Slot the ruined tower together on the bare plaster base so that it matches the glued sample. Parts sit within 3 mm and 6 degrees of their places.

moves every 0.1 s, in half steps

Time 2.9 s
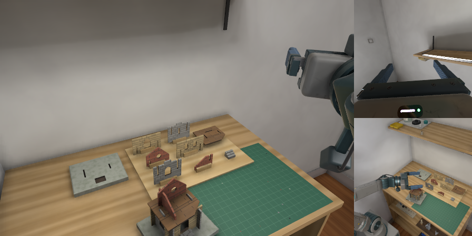C530 R560526343531506595405500531110e585496215

hold
B505500499
B516500497
B532500495
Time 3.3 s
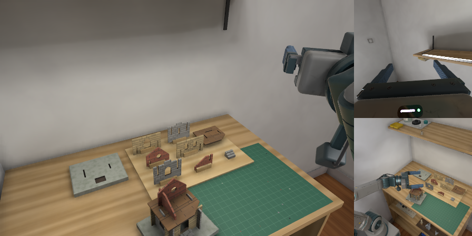C530 R559526345531506595405499531110e584496217

B546500492
B556499490
B559499489
B558499490
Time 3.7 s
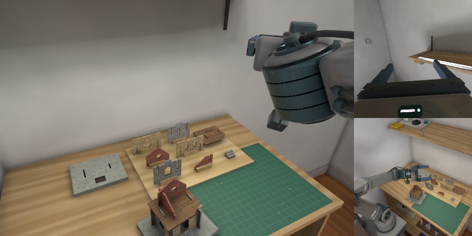C530 R551526367534506594406500534110e573496236

B551500493
B540500494
B525500496
hold
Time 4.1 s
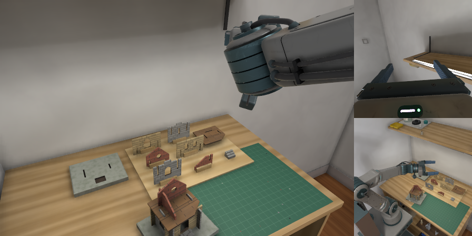C530 R546527380535506593406500535110e565495251

hold
hold
hold
hold
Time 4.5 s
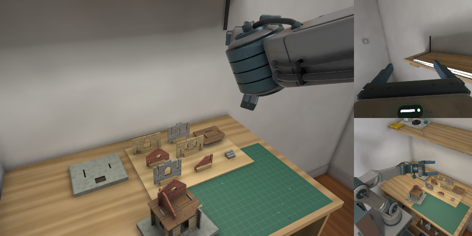C530 R546526379535506593406500535110e565496251

hold
R503510504499504506491
R504522511500510515476
R506534516498514523500
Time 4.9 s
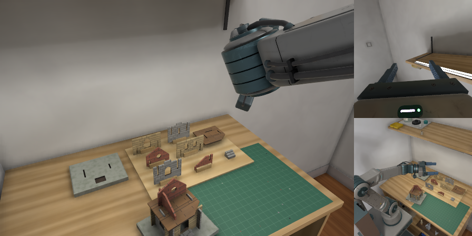C530 R547529381539509592408493539086e564494253

R507542519498518528496
R509548519498520532500
R508550521498520532500
R508550521498520532500
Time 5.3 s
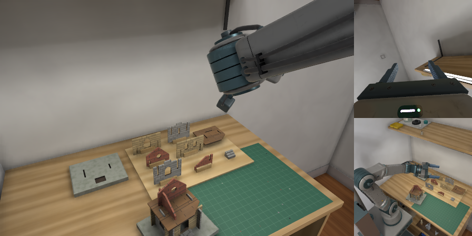C530 R549539385547520586418474551082e558491262

R507552519498520532500
R506552520497520534500
R506552520497520534500
R509552519497522534500
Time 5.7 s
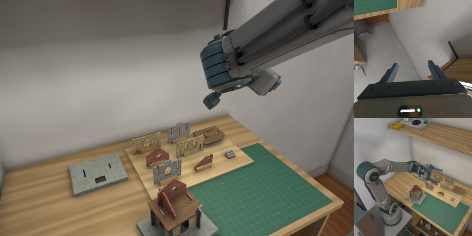C530 R550550389553533578435457563082e551488272

R506552520498522532500
R506552520496520531500
R506550520496520531500
R507550519497520534500
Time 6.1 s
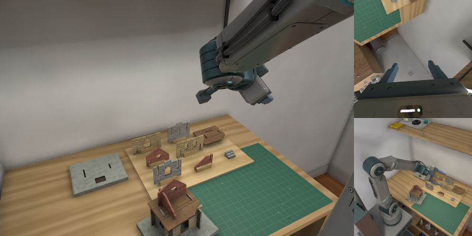C530 R551560393555547569457445572082e545488281

R504552520497520534500
R504552520498520532500
R504552520498520532500
R504550520497520534500
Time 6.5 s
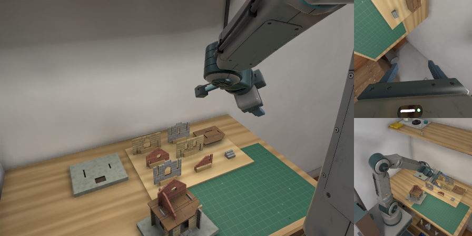C530 R552571397551561561481439577082e540488289

R502550519497520534500
R501550521498520532500
R501552521498520532500
R501550521497520534500
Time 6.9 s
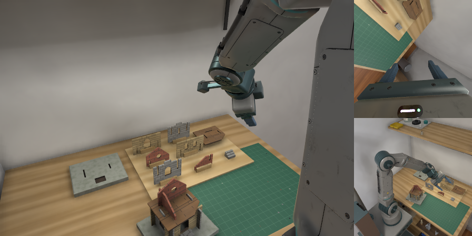C530 R552582402543573553508439579082e536489298

R501550521497520534500
R503550521498520532500
R501550521498520532500
R501548521498520532500
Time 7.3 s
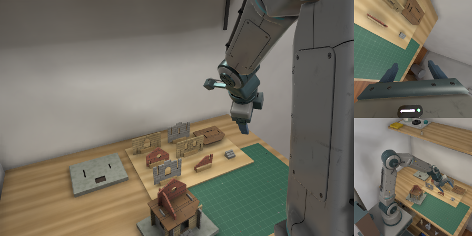C530 R553593406532583546533445577082e534492307

R501548521497520534500
R501550521497520534500
R501550522497520534500
R499548522498520532500
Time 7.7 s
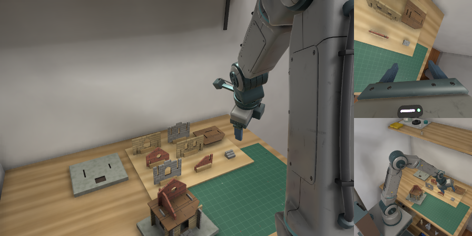C530 R553603411518590541556457571082e537495317

R499548522498520532500
R500548520497520534500
R501548522497520534496
R501546522498520532500
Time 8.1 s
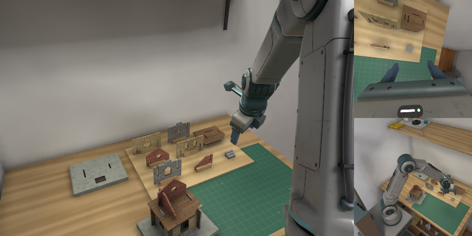C530 R553613415502593538574473562078e545499327

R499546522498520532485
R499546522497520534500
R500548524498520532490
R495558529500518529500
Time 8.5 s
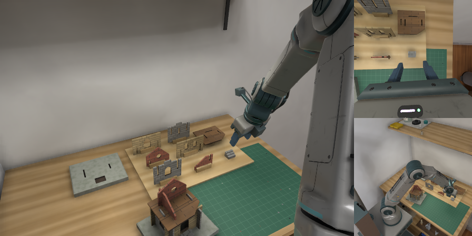C530 R553623420486592537586493550053e558506335

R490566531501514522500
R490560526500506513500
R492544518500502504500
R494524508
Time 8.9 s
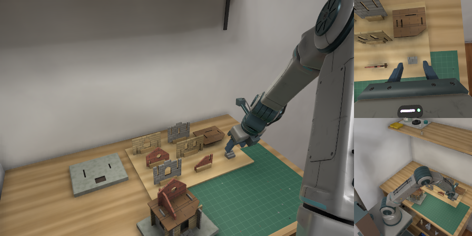C530 R551634425480590538589500546053e566515343

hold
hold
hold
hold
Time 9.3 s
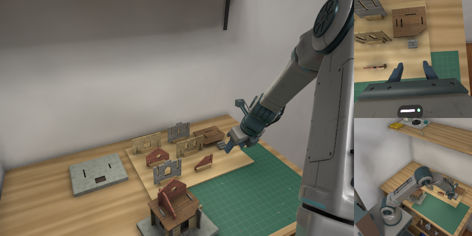C530 R551634425481590538589499546053e566516344

hold
R492496516
R483494536502500501500
R474500556503502504500
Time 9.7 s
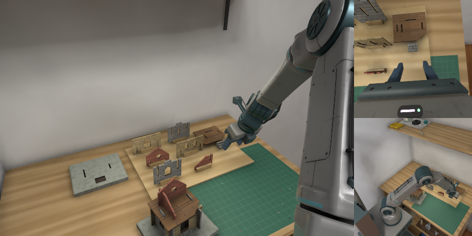C530 R549633430480590539589499546053e564517346

R470510563
R475524553
R481538535
R491540520
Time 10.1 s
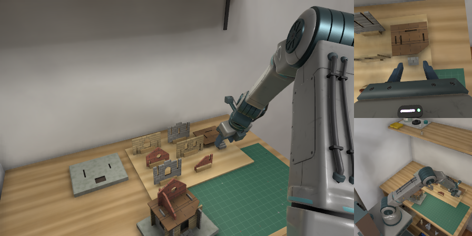C530 R544639440479590539589500546053e561524354

R493532514
R497516507
hold
R500498500
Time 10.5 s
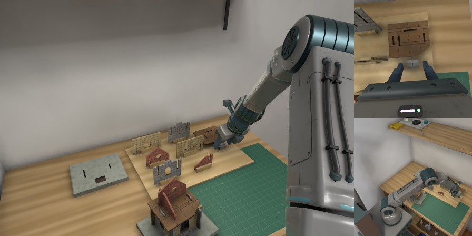C530 R544642441480590539589500546053e560527356

hold
hold
R498500504
R499500506502500501500
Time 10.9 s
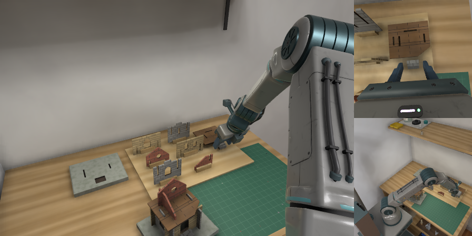C530 R543642442479590540589500546053e560527356

R497500505
hold
hold
R500500500500500500465
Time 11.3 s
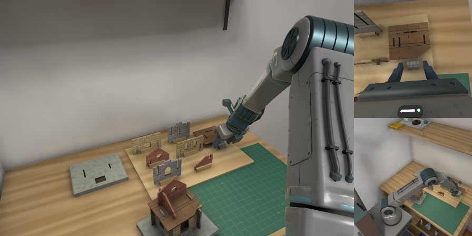C530 R543642442479589540589500546053e560528357

hold
hold
hold
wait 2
R500476500
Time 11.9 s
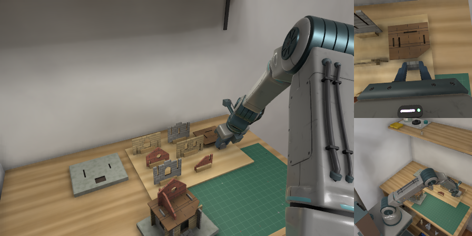C530 R543642442479589540589500546031e561528357

R496450498
R486422493
R469412486
R447416477e446442455
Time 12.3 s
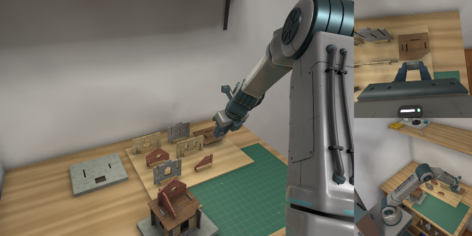C530 R539626440479589540589500546031e556519350

R426434465
R409458460
R401474456
R399484455
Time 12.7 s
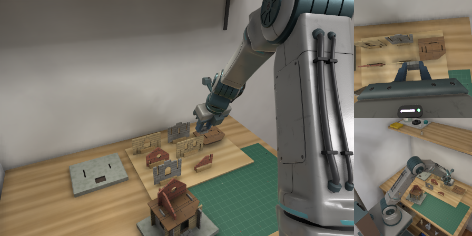C530 R520618432479589540589500546031e544510342

R399486453
R399488453
R398488454
R399488455
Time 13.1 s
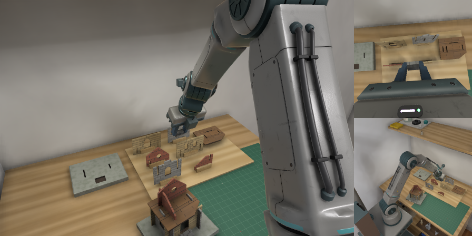C530 R499615422479589540589500546031e531506336

R399486455
R399486453
R399486453
R398486454
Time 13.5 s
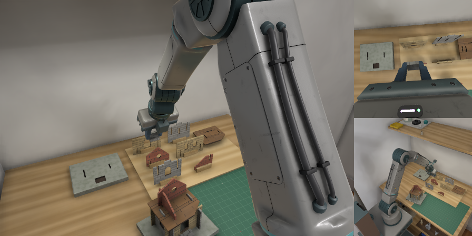C530 R478613413479589540589500546031e517504328

R399488455
R399490455
R399494453
R399506455
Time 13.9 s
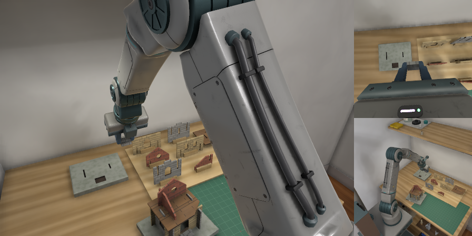C530 R457611403479589540589500546031e504504320

R403522457
R416550463
R431572468
R455588479
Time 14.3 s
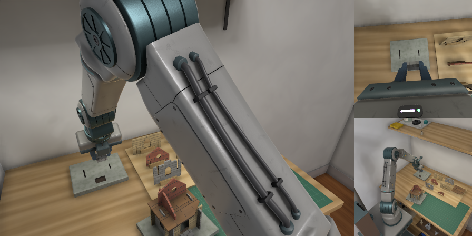C530 R440622396480589540589500545031e491511317

R475590488
R489574495
R496550498
R501524498
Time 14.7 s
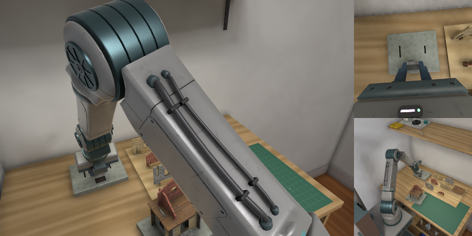C530 R438636395479589540589500546031e483519321

R503508499
hold
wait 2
R500510500
R498520499500502500500
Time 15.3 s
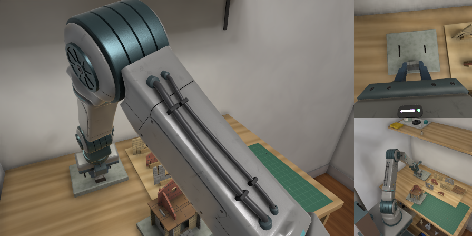C530 R438637395479589540589500546031e483520322

R498522499
R500516500
R502512501
R502512501
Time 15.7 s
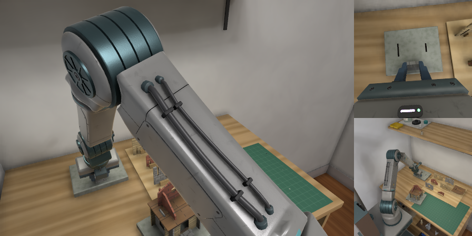C530 R438640395479589540589501545031e481522323

hold
hold
R500502500500500500516
hold
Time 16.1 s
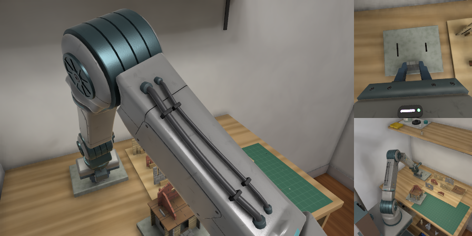C530 R438641395480589540589500545045e481522323

hold
hold
hold
hold
R504478491
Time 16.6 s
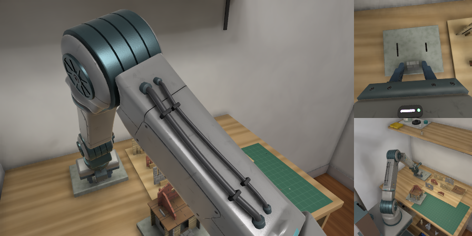C530 R438641395480589540589500545047e481523323

R513456482500502500500
R527442480500514500500
R539446483500528500496
R541458493500536500500
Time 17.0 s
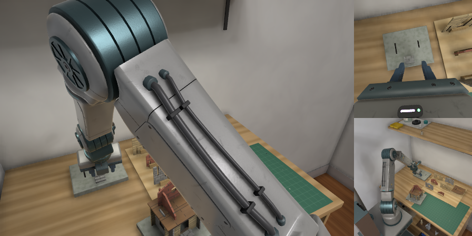C530 R444631391485589542594501533044e483516315

R543472498498540499496
R545480503498540499500
R544482505500540500500
R542480504500540500500
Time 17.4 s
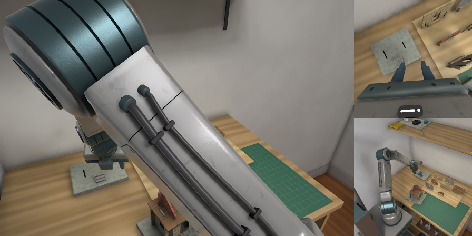C530 R453626392497590544600501505042e479515306

R542480504500540500495
R542482504500540500500
R543482502500540500500
R541482502498540499500
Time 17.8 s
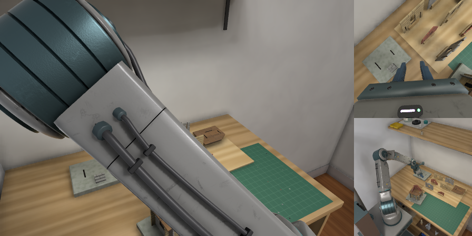C530 R462622392509590543597501476037e476517300

R541482502498538499496
R543482502500538500500
R544482501500540500500
R542480500500540500500e481518489
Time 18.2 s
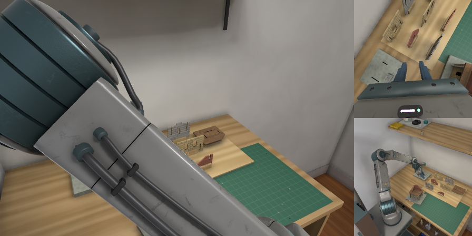C530 R471618392521590538587501450033e473519297

R541482502498540499496
R541482502498540499500
R543482502500540500500
R544484501500538500500
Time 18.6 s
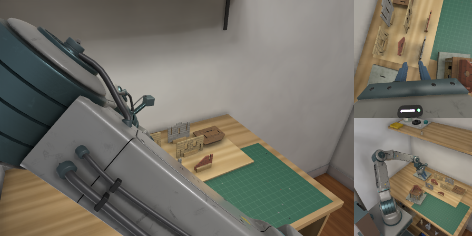C530 R479615392530590530569501428029e470522297

R544490501500538500496
R547504504498538499500
R548518507498534499500
R540528508500524500500
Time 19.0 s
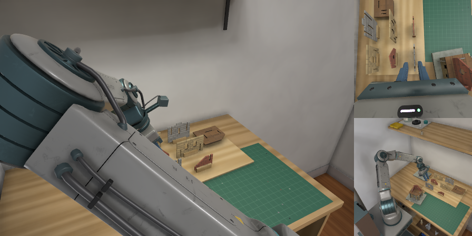C530 R489616393537590521549500413025e468526301

R530532507500512500500
R514522504
hold
R500500500
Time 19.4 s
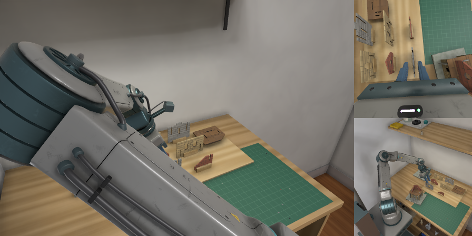C530 R491620394538590519546500411025e467528304

hold
hold
hold
R511522505
R522546510
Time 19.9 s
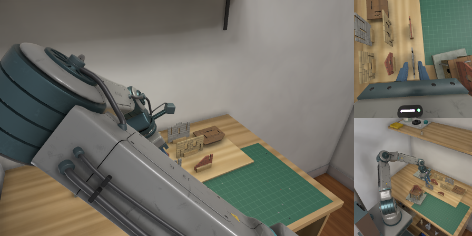C530 R493623394538590519546500411025e467528305

R525558514
R522552510
R516538508
R511524505
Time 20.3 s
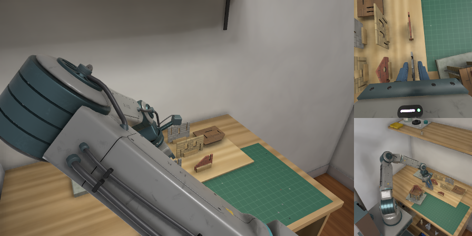C530 R497632397538591519546500411025e466533311

R504512502
hold
hold
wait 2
R502500501499500502475
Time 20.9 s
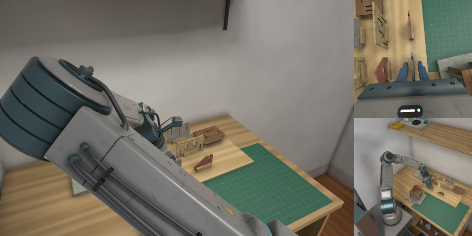C530 R497633397538591519546500411025e466533312

hold
R502500501500500500500
hold
hold
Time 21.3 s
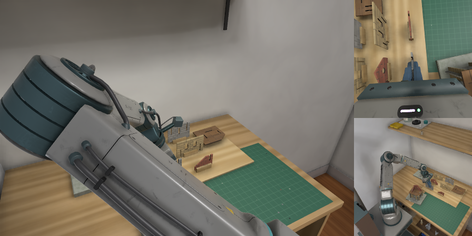C530 R497633397537591519546500411004e466533312

R500500500
hold
hold
R500478500
R497452501
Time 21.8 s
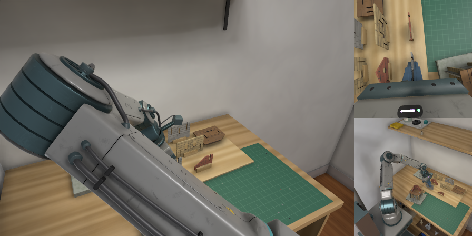C530 R497631397538591519546500411004e466532311

R490422502500494500500
R477410502500486500500
R460420506500476500500
R446442508500466500500e512472470
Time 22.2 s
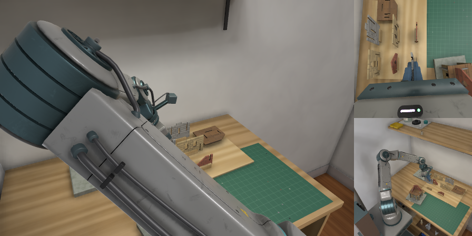C530 R491614398534591524557500418004e471524305

R438468511500462500500
R436484510500462500500
R436496510500462500500
R435502507500462500500
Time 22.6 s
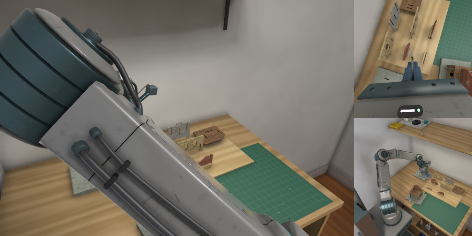C530 R478611400527591532577500436004e472521302

R435506507500462500500
R435506507500462500500
R437508508499462502500
R435506507499460502500
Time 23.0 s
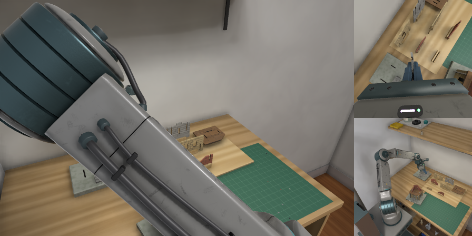C530 R464613401517591538591500460004e473520302

R435506507502460501500
R435506507502462501500
R436506505500462500500
R436506505499462502500
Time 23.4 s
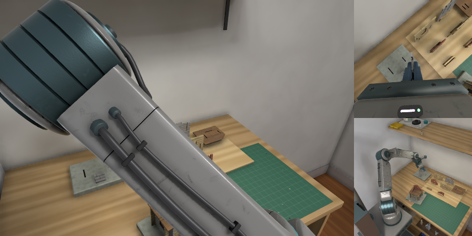C530 R451614403506591542599500487004e474519305

R436506505499462502500
R436506505500462500500
R436508505500462500500
R434508504500462500500
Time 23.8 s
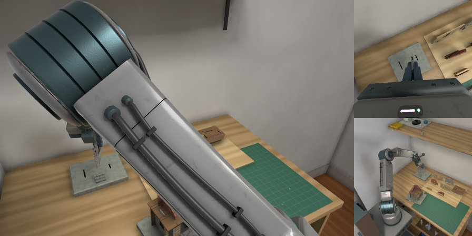C530 R437615404494591542599500514004e476520310

R436508505500462500500
R437512503499462502500
R441528503499464502500
R448544502499468502500
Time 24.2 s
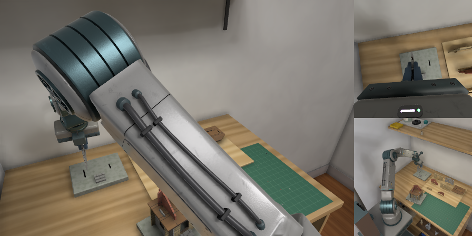C530 R425619405483591538592500539004e476523317

R466550502500480500500
R484542501
R498524499500498500500
R500508500
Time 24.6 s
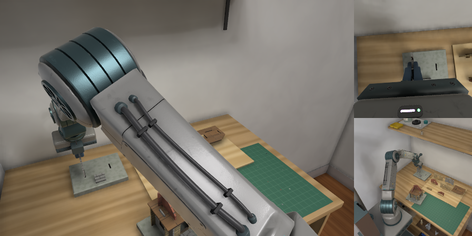C530 R421627405481591537589500545004e475528321

hold
hold
R501510498
R503520499502500501500
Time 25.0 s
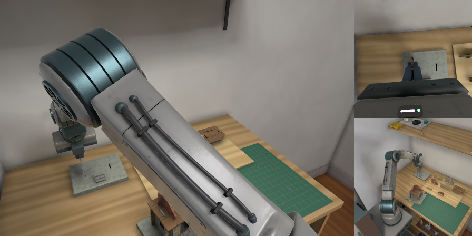C530 R421628405481591537589500545004e475528321

R502524501
R500520500
R500514500
R500512500
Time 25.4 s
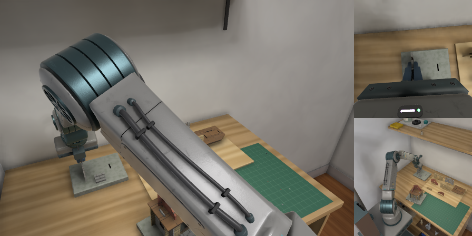C530 R421632405481590538589500545004e474530322

R500514500
R500508500
R500504500
hold
hold
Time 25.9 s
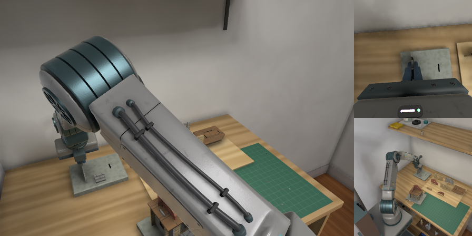C530 R421633405481590538589500545004e473530323

R500502500498500499521
hold
R500500500500500500500
hold
